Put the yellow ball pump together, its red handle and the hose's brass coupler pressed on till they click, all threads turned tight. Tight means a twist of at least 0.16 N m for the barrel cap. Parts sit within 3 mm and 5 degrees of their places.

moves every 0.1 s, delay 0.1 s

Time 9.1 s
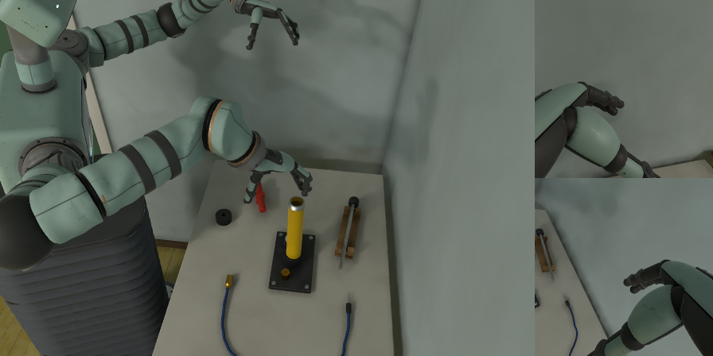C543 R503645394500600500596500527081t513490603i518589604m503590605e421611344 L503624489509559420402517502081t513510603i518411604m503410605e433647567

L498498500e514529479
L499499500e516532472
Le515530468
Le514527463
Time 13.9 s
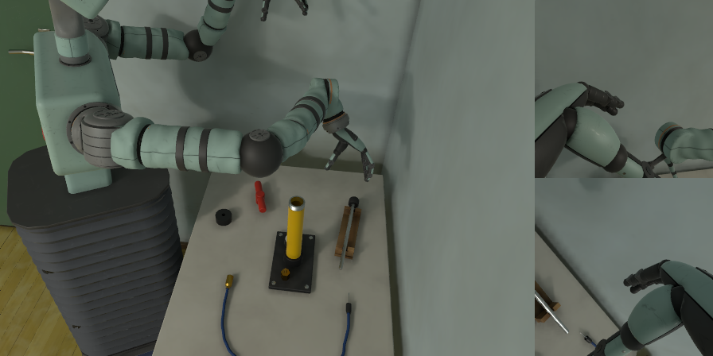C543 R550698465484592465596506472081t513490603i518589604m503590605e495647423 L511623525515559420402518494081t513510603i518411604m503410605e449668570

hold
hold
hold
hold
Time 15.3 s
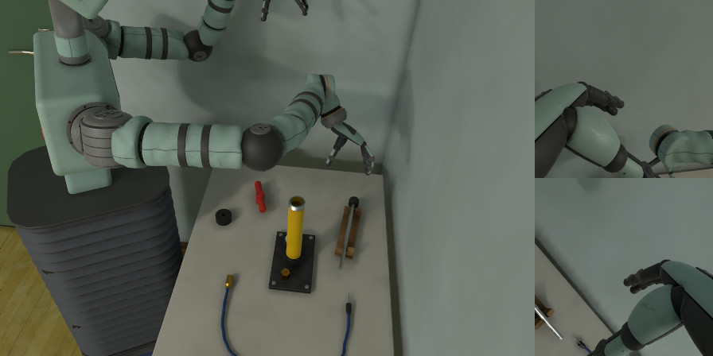C543 R550697468489591461596500473081t513490603i518589604m503588605e495646426 L511624525515559420402518494081t513510603i518411604m503410605e449668570

Ri496500500m501453466
Ri497500500m502468462
Rm501487473
R498498500m501497488
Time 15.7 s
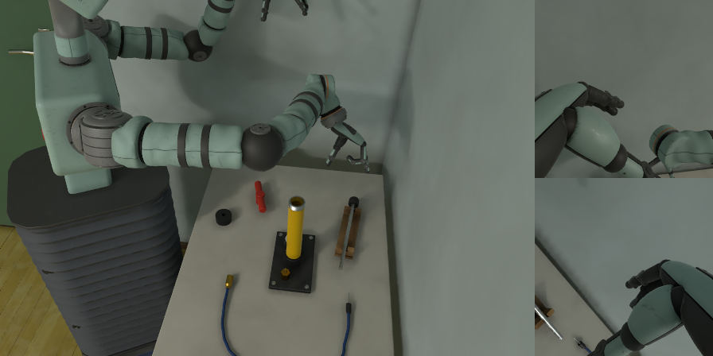C543 R550697468489591461596500473061t513490603i513589604m505538570e495646426 L511624525515559420402518494081t513510603i518411604m503410605e449668570

hold
Rt500501500i500499500
R499504500t500506501i500494501
R500513499t500509499i500489497
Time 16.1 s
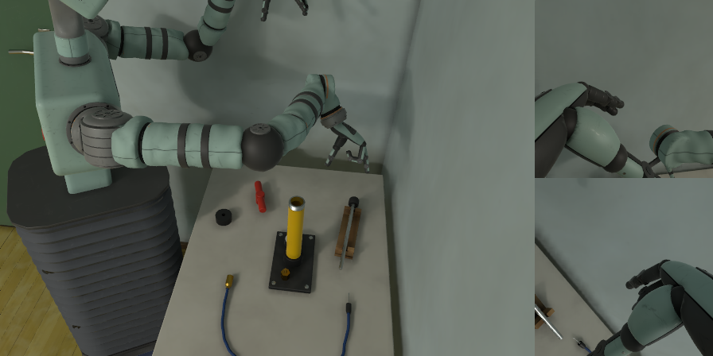C543 R550697468489591461596500473059t513490603i513588604m505536563e495646426 L511624525515559420402518494081t513510603i518411604m503410605e449668570

R501525498t500512494i500485489
R501537498t500513488i500487487
R502546498t500511488i500490490
R504550496500500499500t501511492i501490496
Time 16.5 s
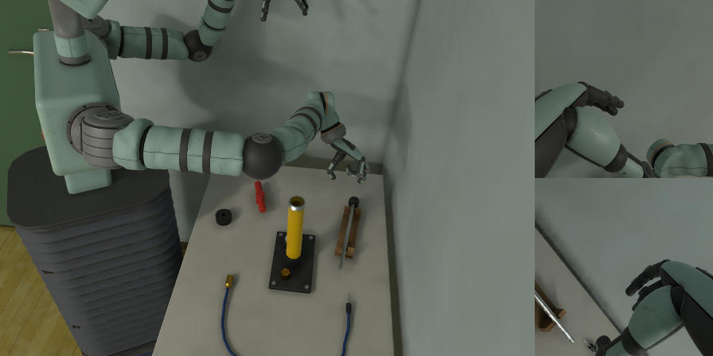C543 R551711467488591461596501472034t513506596i513569593m505536563e495653427 L511624525515559420402518494081t513510603i518411604m503410605e449668570

R505552495t501510496
R506552495t501508499
R507545495t500503499i500496500
R506536495
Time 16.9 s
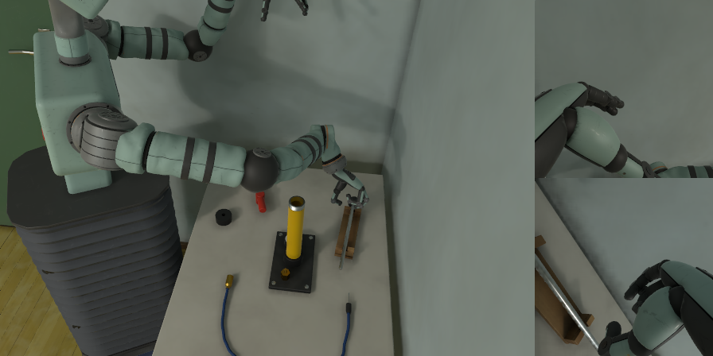C543 R554732465488591461596500472020t514517591i514561591m505536563e494666432 L511624525515559421402518494081t513510603i518411604m503410605e449668570

R504526496
R503517497t500502500
R501509498t500503500
R500505498t500500501i500499500
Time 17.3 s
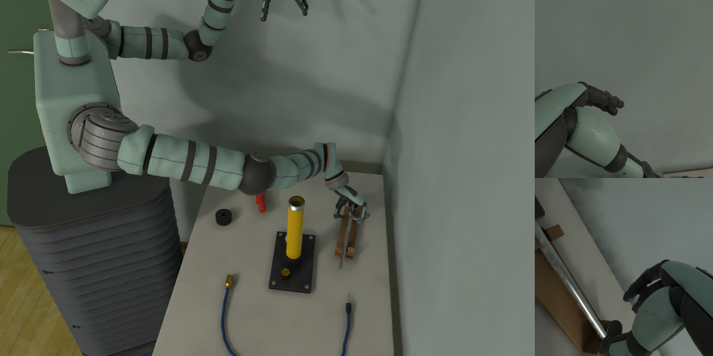C543 R557746463488591461596500472016t514518590i514558591m505536563e491674437 L511623525515559421402518494081t513510603i518411604m503410605e449668570

R499502499t500505499i501493498m500500498
R499499500t500502500i500500501m500501500
Rt500501500i500502501
Rm500500501
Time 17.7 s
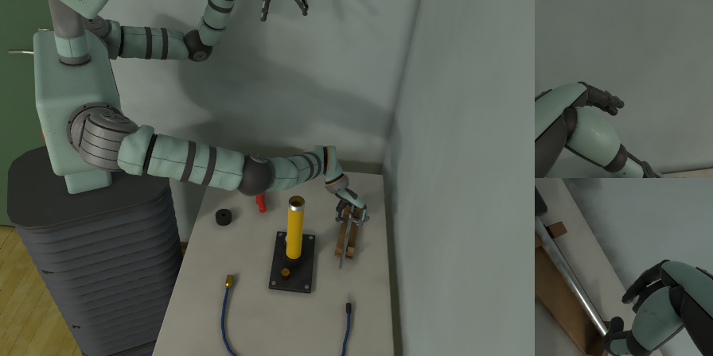C543 R557747463489591461596500472012t514522590i514556591m505537562e491675438 L511624525515559420402518494081t513510603i518411604m503410605e449668570

hold
R498503500
R498509499
R498513499
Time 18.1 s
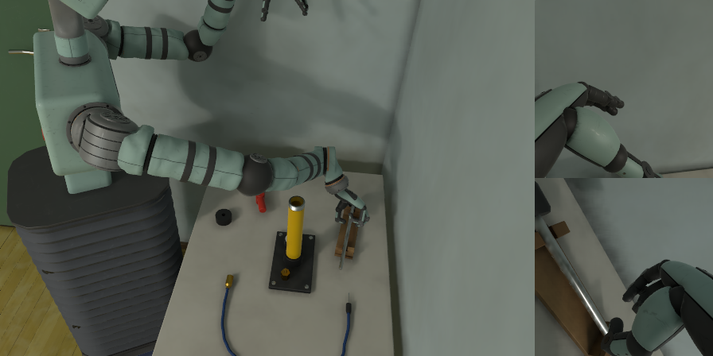C543 R557749463489591461596500472014t514521590i514558592m505537563e491675438 L511623525515559420402518494081t513510603i518411604m503410605e449668570

R498514500t501501500i500499500
R498513499t501505500i500495500
R498510500
R498506500i500495500
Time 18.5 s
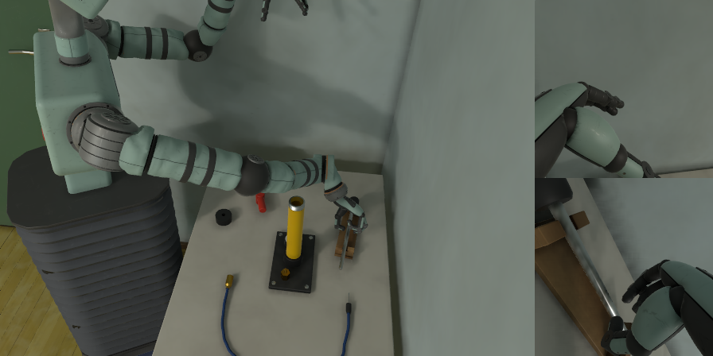C543 R557755463489591461596500472010t515523590i514555592m505537563e489679442 L511624525515559420402518494081t513510603i518411604m503410605e449668570

R498503500t500502500i501495500
R499501499i501495500
Rt500502500i501495500
R498498500t500503500i501495500
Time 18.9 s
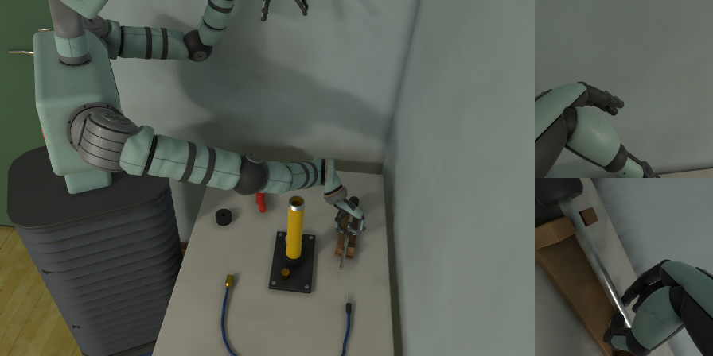C543 R557757463489591461596500472004t515526590i515549592m505537562e488681444 L511623525515559420402518494081t513510603i518411604m503410605e449668570

Rt500503500i500495500
Rt500500499i500499499
R498498500500499500500t500502498i500497497m500500499
Rt501505497i501495496m500500497
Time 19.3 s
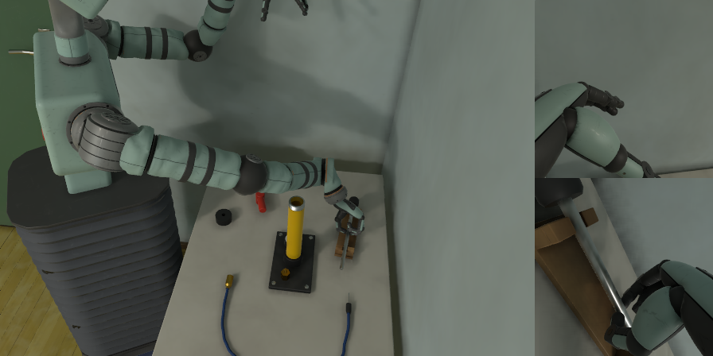C543 R557757463489591461596500473002t515527591i516547592m505537562e488681444 L511624525515559420402518494081t513510603i518411604m503410605e449668570

hold
R498491501t501506498i501494498m500500497
R499482504m500500497
R500474506t500506498i501494497e507485498
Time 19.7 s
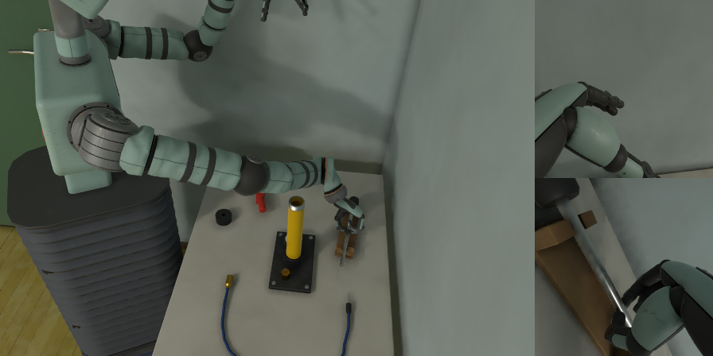C543 R557757463489591461596500473001t515528590i516546591m506537559e488681444 L511624525515559420402517494081t513510603i518411604m503410605e449668570

R501469509m500500497
R502467513
R503468517
R504468522m500500498
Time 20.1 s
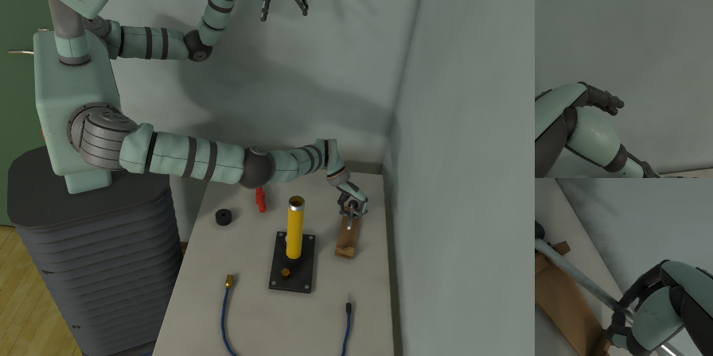C543 R559743468489591461596500473000t515528590i516545592m506537556e491674442 L511624525515559420402518494081t513510603i518411604m503410605e449668570

R505467527
R504462522
R501455513m500501498
R496451504499500500500
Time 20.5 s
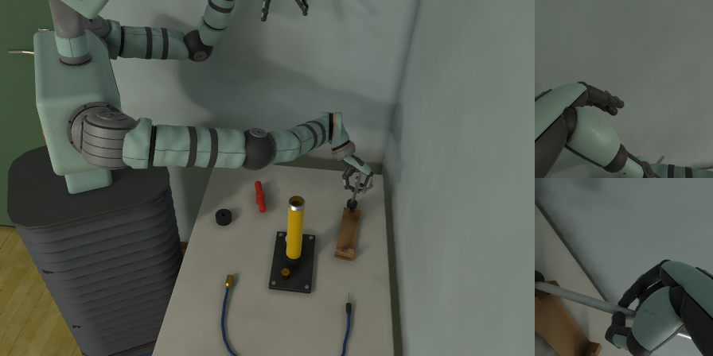C543 R561730477489591461596500473001t514528590i516545592m506537554e492668450 L511624525515559420402517494081t513510603i518411604m503410605e449668570

R492449495497499500500e509474486
R487447490494499501500e507471482
R483445487492498502500
R481443486491498503500
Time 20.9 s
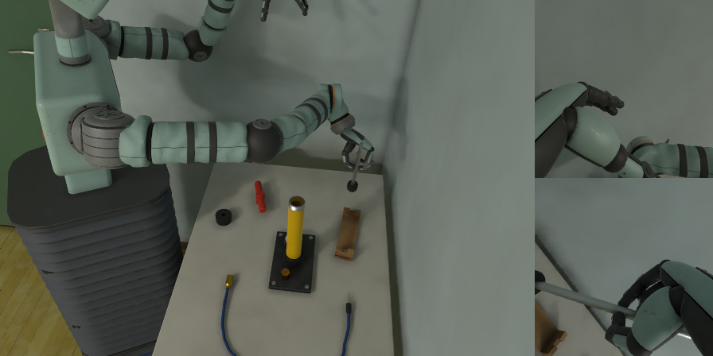C543 R558706476489589455597499475001t514528590i516545592m506538552e495656443 L511624525515559420402518494081t513510603i518411604m503410605e449668570

R481443486490498503500
R479445484490498503500
R477447482490498503500
R472453478489498503500e493454484
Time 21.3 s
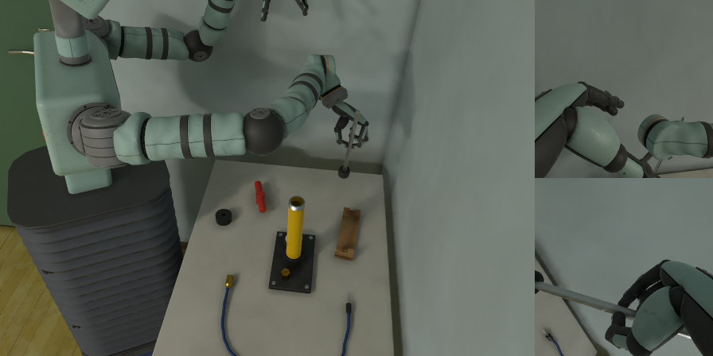C543 R550682469489581442598499480001t514528590i516545592m506538552e496643434 L511624525515559420402517494081t513510603i518411604m503410605e449668570

R465461473488498503500e487444482 Le500500499
R459472468489498503500e483447480
R455485465489499503500e481457478
R458494466491499503500e482467482
